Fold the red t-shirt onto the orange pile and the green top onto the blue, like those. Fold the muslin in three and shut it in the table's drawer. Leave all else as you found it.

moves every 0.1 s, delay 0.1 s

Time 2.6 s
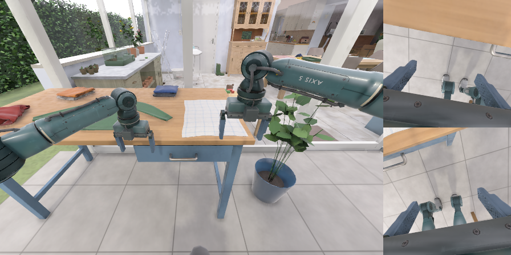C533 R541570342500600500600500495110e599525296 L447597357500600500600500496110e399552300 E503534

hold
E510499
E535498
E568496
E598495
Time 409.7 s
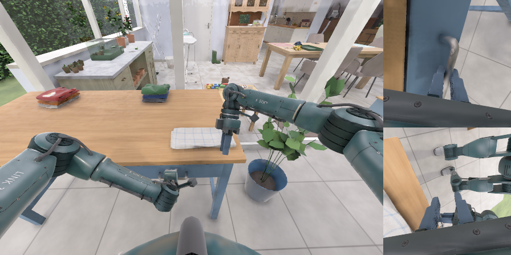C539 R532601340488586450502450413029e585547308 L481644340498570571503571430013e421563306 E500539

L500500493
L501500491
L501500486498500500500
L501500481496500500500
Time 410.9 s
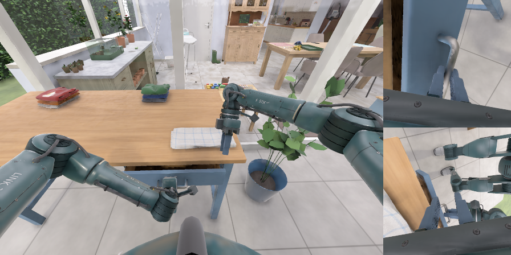C539 R532602340488586450502450413029e585547308 L481645328498577564503564423013e419563305 E500539

L501501477494501500500
L501501475493501500500
L501501474492501500500
L501501474492501501500
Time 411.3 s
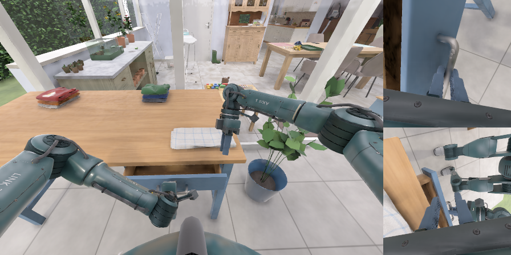C539 R532602340488586450502450413029e585547308 L482645321498581559503559419013e419564305 E500539

L501501474493501501500
L501502474493501500500
L500502474492501500500
L500502473492501500500
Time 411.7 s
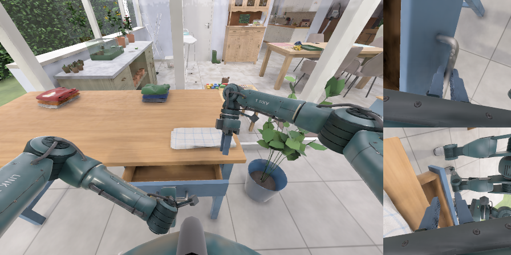C539 R532602340488586450502450413029e585547308 L482645314499585553504553415013e418565304 E500539

L500502473492501500500e502501500
L500502474492501501500
L500502474492501501500
L500502473491501500500
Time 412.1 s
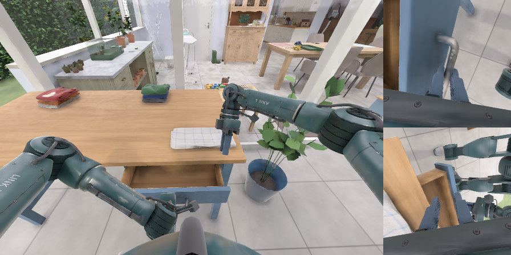C539 R532602340488586450502450413029e585547308 L482645307499589546504546411013e418565304 E500539

L500502473491501500500
L500503474492501501500
L500503476493501501500
L500503477493501501500
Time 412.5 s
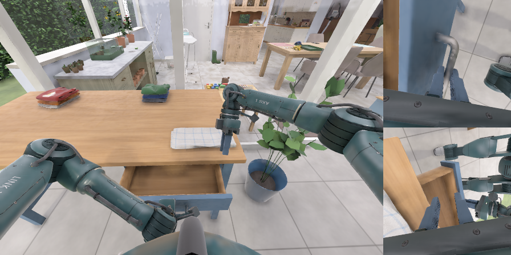C539 R532602340488586450502450413029e585547308 L482645300499592540504540408013e418566304 E500539

L500503478492501500500
L500503478492501500500
L500503479493501500500
L500503479493501501500
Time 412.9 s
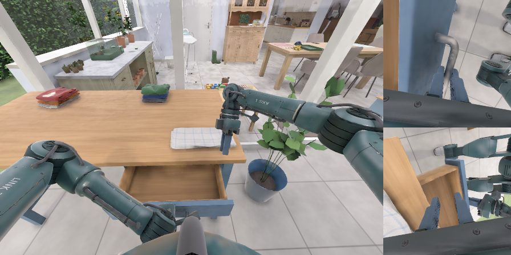C539 R532602340488586450502450413029e585547308 L483644294499594534504534406013e418567303 E500539

L500503484
hold
hold
L500503489
L500503487496501500500
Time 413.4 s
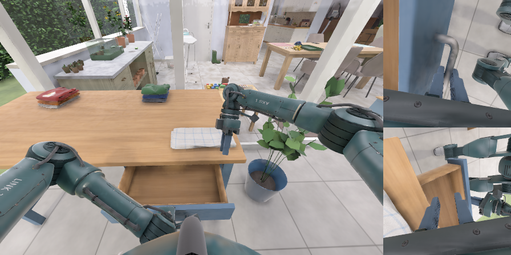C539 R532602340488586450502450413029e585547308 L483644293499595532504532405013e418568303 E500539

L500503486
L500503487495501500500
hold
hold
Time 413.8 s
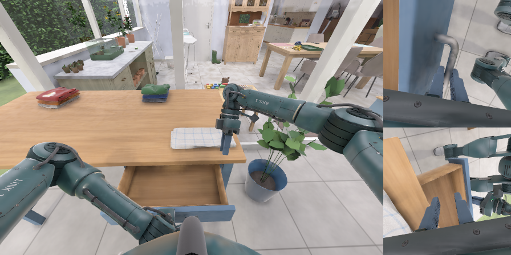C539 R532602340488586450502450413029e585547308 L483644291499595530504530405013e418568303 E500539

hold
L500503486495501500500e502500501
L500503482494501500500
L500503480493501500500
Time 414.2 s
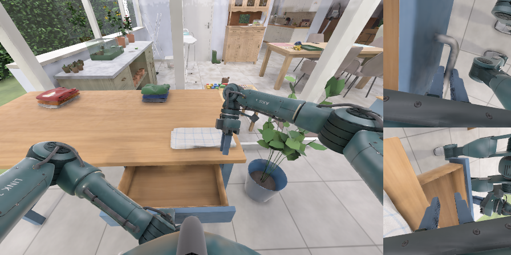C539 R532601340488586450502450413029e585547308 L483644289499596528504528404013e419568303 E500539

L500504480492501500500
L500504480492501500500
L500504480493501500500
L500504480493501500500
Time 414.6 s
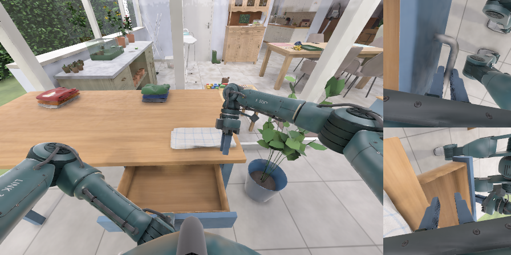C539 R532601340488586450502450413029e585547308 L483644284500597522504522403013e418569303 E500539

L500504481492501500500
L500504484
hold
hold
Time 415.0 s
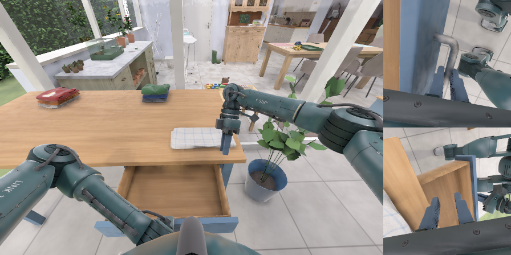C539 R532601340488586450502450413029e585547308 L483644281500598518504518402013e418569303 E500539

hold
L500504487495501500500
L500504483493501500500
L500504481493501500500
L500504482493501500500
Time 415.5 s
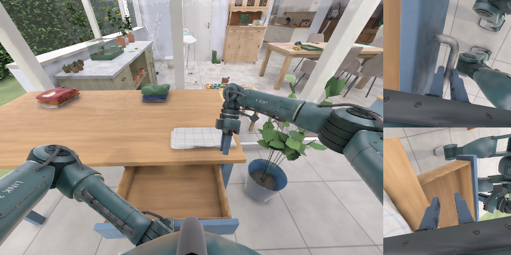C539 R532601340488586450502450413029e585547308 L483644279500599515504515401013e418570302 E500539

L500503481492501500500
L500503481492501500500
L500503481493501500500
L500503482493501500500
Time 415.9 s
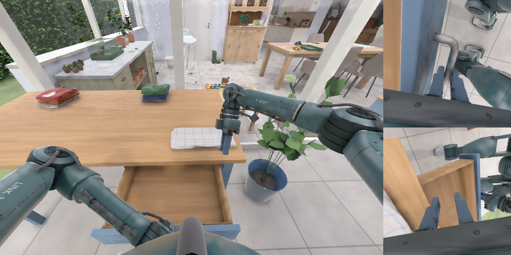C539 R532601340488586450502450413029e585547308 L483644275500600509504509400013e418571302 E500539

L500503485
hold
hold
L499503491
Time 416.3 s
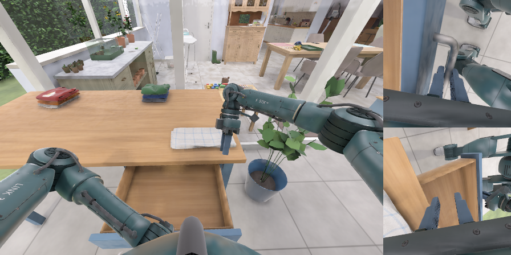C539 R532601340488586450502450413029e585547308 L483645273500600506504506400013e418571302 E500539

L499503492497501501505
L500502495
L501500498497501500511
L501500499
hold
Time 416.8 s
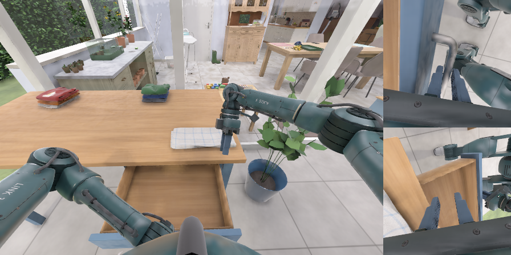C539 R532601340488586450502450413029e585547309 L484644273500600504504504400024e418571302 E500539

hold
L500499500
L500494500
L499489500
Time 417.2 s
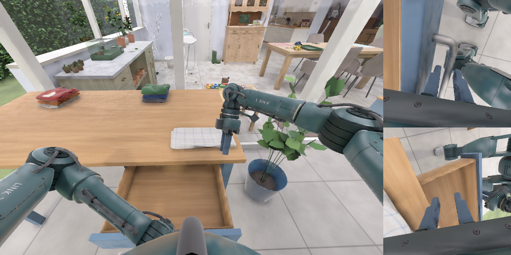C539 R532601340488586450502450413029e585547308 L484644273500600503503503400024e418570302 E500539

L499486499e502490504
L500485499
L500481500
L500477501
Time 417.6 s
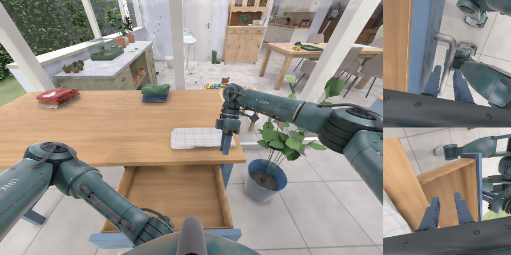C539 R532602340488586450502450413029e585547308 L483638273500600503503503400024e418566304 E500539

L500475501
L500475501500501501503
L500475500
L500476500
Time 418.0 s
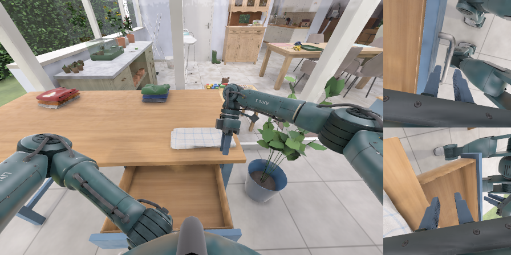C539 R532602340488586450502450413029e585548308 L483627273500600503503503400027e418560306 E500539

L500486500
L500496500
hold
hold
hold
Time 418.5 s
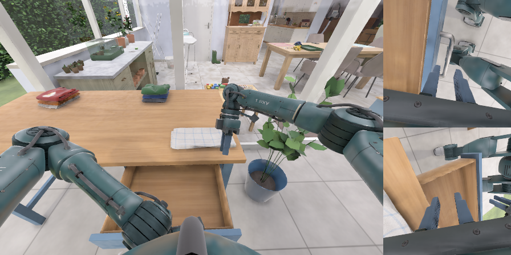C539 R532602340488586450502450413029e585547308 L483622273500600503503503400027e418558306 E500539

hold
R502500503503500500503 L500493514500500499503
R505501505505500500504 L500486527500500498505
R506501506506499500500 L500483532
R506501506506499499500 L500483531500499499500
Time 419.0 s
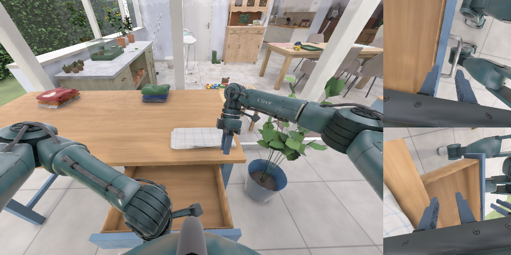C539 R534602341488589455503455411033e587547308 L483617282502600503503503400032e413553306 E500539

R505501506506500499500 L500483532
R505501506506500500504 L500484532500500498504
R506502508507500500500 L500489535
R507503512507500500500 L500495537501500499500e495490498
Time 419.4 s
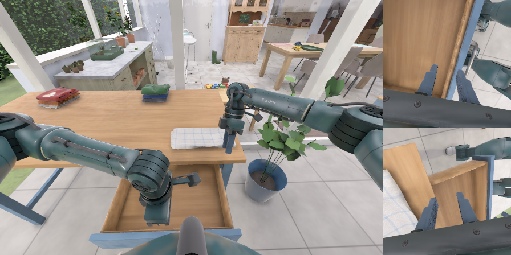C539 R536602344489593464503464407037e590546307 L483611297504600503503503400036e407547304 E500539

R507504513506499500500 L500498538501499499500
R507504513506500500504 L500498538501499499504
R507504512507500500500 L501497538501500499500
R507504512507500500500 L501497538501500499500
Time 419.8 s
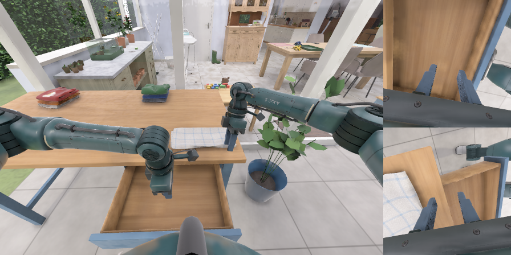C539 R539604350489596473503473404041e592545306 L484609313505600504504504400040e407545304 E500539

R507504512507500500500 L501497538501500499500
R506504513507500499504 L500497538501500498504
R506504513506500499500 L500497538
R507504513506500500500 L500498538500499499500e509496505
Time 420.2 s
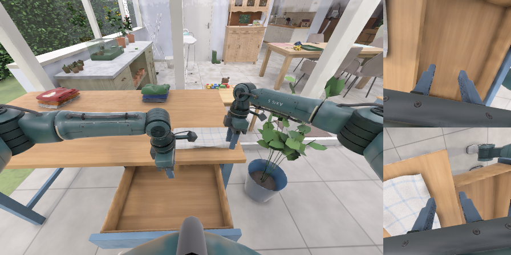C539 R542606355490598483503483402045e593545305 L483608330507600505504505400044e409545305 E500539

R507504512507500500500 L501498538500499499500
R507504512507500500500 L500498537501500499500
R505504511506500500500 L500501532
R504506509505500500500 L500505527501500500503
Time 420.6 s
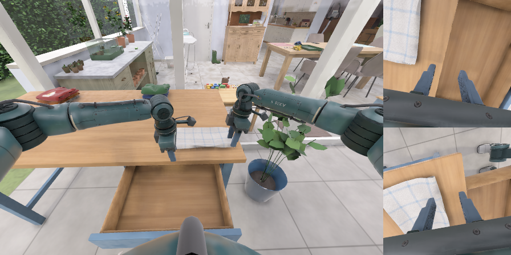C539 R545607360490599492503493400045e594546305 L483607346508600505505505400044e414544307 E500539

R504507509505500499500 L501506525
R504507509505500499500 L501506524
R504506509504500500500 L501507524
R505506509504500500500 L501507524
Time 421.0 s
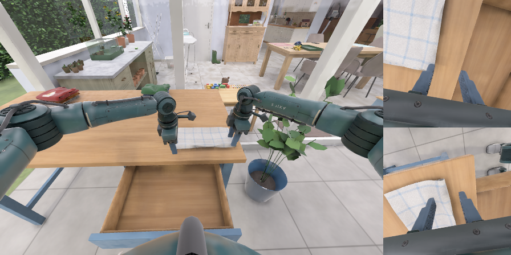C539 R547610364490600499503499400045e595547304 L484610356508600505505505400047e419546309 E500539

R504506508505500499500 L500506524
R504506508505500499500 L500506523
R502504505 L500504514
L500501505
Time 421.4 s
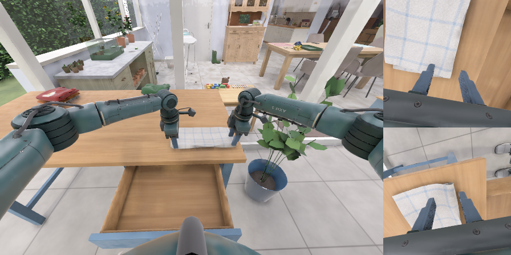C539 R548612367491600505503505400045e595548304 L484613365508600505505505400047e425548311 E500539

hold
hold
R500504500500500500504 L500505500
R500509499500500500506 L500509500e500501499
R500512499 L500512500e502502500
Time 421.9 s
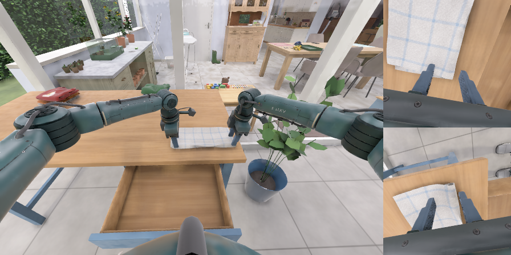C539 R548614367491600505503505400050e595548304 L484614365508599506505505400047e426548311 E500539

R499511499 L500511500
R499509500 L501509500
R500506500 L500506500
R500505500 L500505500
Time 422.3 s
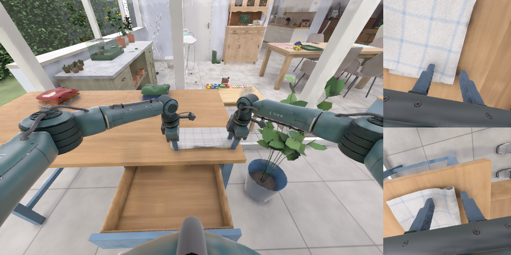C539 R548618367491600505503505400051e595550304 L484618365508600506505505400047e427550311 E500539

R500505500 L500505500
hold
hold
hold
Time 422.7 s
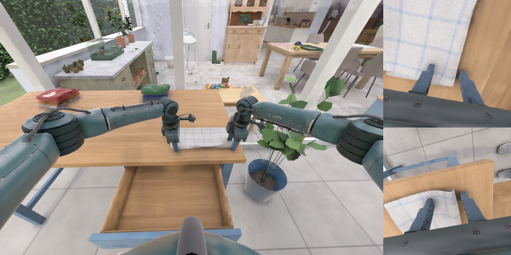C539 R548620367491600505503505400051e594551304 L484620365508599506505506400047e427551311 E500539

hold
hold
hold
R500501501
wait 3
R500501500 L500501500
R500502500500500500494 L500501500500500500494
hold
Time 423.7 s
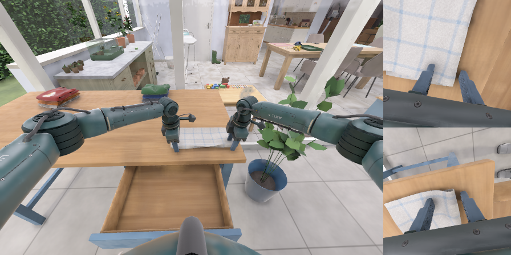C539 R548620367491599505503505400050e594551304 L484620365508599506505506400047e427551311 E500539

hold
hold
R500501500500500500494 L500501501499500500495
hold
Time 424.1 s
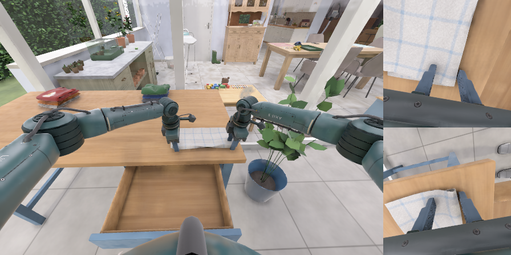C539 R548620368491599506503506400041e594551304 L484620365508599506505506400037e427551311 E500539

hold
R500502500499500500500
R500502500499500500495 L500501500500500499495
R500501500
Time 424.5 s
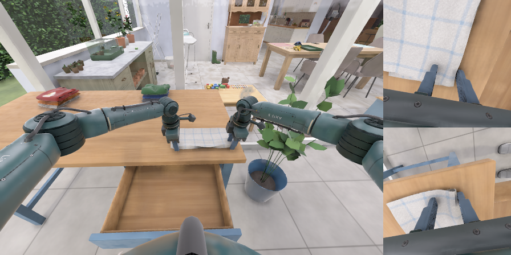C539 R548620368491599506503506400035e594551304 L484620366508600505505505400032e427551311 E500539

R501502500499500500497 L500501501500500500500
hold
R500502500500500500500
R500502500500500500496 L500501500500500500495
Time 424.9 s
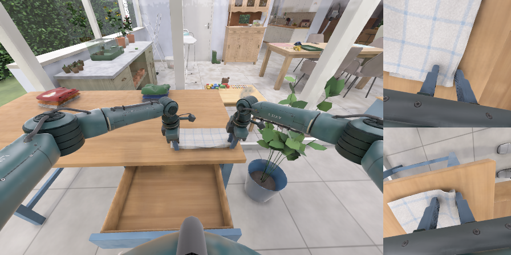C539 R548620368491599505503505400031e594551304 L484620366509599506505505400031e427551311 E500539

hold
R501502501 L500501501500500500497
hold
R500502500
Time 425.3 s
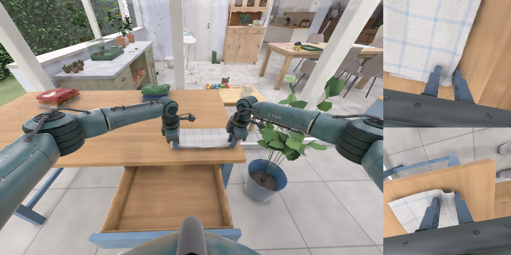C539 R548620368491599505504506400028e594551304 L484620366509599506505505400024e427551311 E500539

R500502500500500500494 L500501500500500500497
hold
L500501501
R501502500
